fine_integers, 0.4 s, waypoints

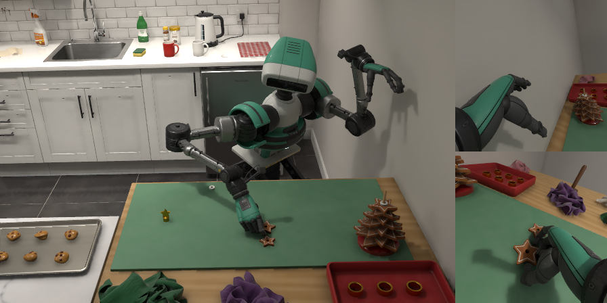R 453 -496 10, 24 34 -91, 82 -57 1, 31, tips 17 16 107, 16 79 108, 7 43 74, -10 40 66, -21 39 59. L 545 4 392, 51 -38 -77, -84 -6 -53, 96, tips 15 12 123, 21 -106 124, 4 -106 125, -12 -107 122, -28 -104 102. Base. Camera 1427 -1484 1093, -66 57 -49, 66 75 -3
45339,-49627,990,-25663,-13370,-5663,3054,1653,1566,10717,1575,7893,10803,652,4347,7374,-984,3982,6609,-2115,3915,5926,54510,447,39152,-19625,20676,-10177,9600,1517,1202,12308,2109,-10571,12422,403,-10625,12528,-1247,-10689,12155,-2807,-10443,10218,0,0,0

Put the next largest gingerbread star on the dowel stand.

45372,-49611,688,-25738,-13233,-5679,1815,1672,2508,10618,1678,6905,10702,653,4348,7385,-988,3991,6610,-2089,3906,5928,54605,374,39097,-19672,20666,-10209,9600,1511,1199,12309,2107,-10567,12423,400,-10621,12529,-1251,-10688,12155,-2811,-10440,10220,-57,-39,-4
